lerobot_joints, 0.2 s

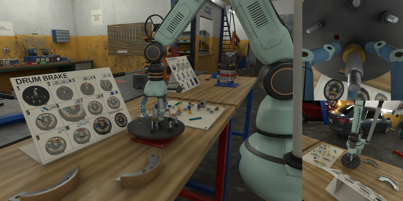R joints -13 15 121 -3 38 -65, 383 88 80, 0 -1 -100, 17 99 -1, 49, tips 0 -31 146, 28 16 147, -29 17 147. Torso joints 289. Base. Camera -9 787 355, 49 -83 -25, -86 -51 -1
{"j1.pos": -12.9, "j2.pos": 14.8, "j3.pos": 120.7, "j4.pos": -2.9, "j5.pos": 38.0, "j6.pos": -65.1, "grip.pos": 34, "thumb_x.pos": 0.0, "thumb_y.pos": -31.3, "thumb_z.pos": 146.0, "index_x.pos": 28.1, "index_y.pos": 16.4, "index_z.pos": 146.7, "middle_x.pos": -28.5, "middle_y.pos": 16.7, "middle_z.pos": 146.7, "t1.pos": 288.9, "forward.pos": 0.0, "left.pos": 0.0, "turn_left.pos": 0.0}

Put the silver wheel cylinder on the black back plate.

{"j1.pos": -12.1, "j2.pos": 12.2, "j3.pos": 120.1, "j4.pos": -2.6, "j5.pos": 41.1, "j6.pos": -64.9, "grip.pos": 35, "thumb_x.pos": 0.0, "thumb_y.pos": -35.4, "thumb_z.pos": 146.5, "index_x.pos": 30.7, "index_y.pos": 17.7, "index_z.pos": 146.8, "middle_x.pos": -30.5, "middle_y.pos": 17.8, "middle_z.pos": 146.6, "t1.pos": 289.0, "forward.pos": -0.2, "left.pos": -0.1, "turn_left.pos": 0.0}
